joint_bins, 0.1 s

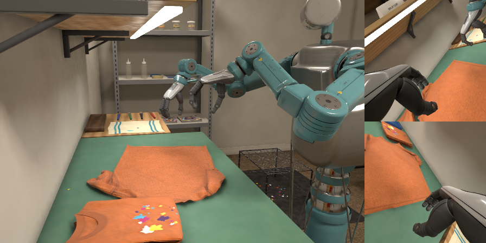R joints 72 21 -39 71 52 -84 -6, 647 -162 134, -8 -6 -99, 81 57 -10, 46, tips 15 16 124, 21 78 125, 4 77 125. L joints 72 45 -48 125 41 -88 51, 543 171 232, 26 -4 -97, -95 17 -26, 46, tips 15 -16 124, 21 -77 125, 4 -78 125. Torso joints 255. Base. Camera 628 1109 414, -1 -97 -24, -100 1 0

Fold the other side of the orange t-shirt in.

126 129 128 133 126 127 133 120 128 129 128 128 127 128 128 126 128 127 129 128 129 127 127 130 122 128 127 128 128 129 128 128 129 128 128 128 128 128
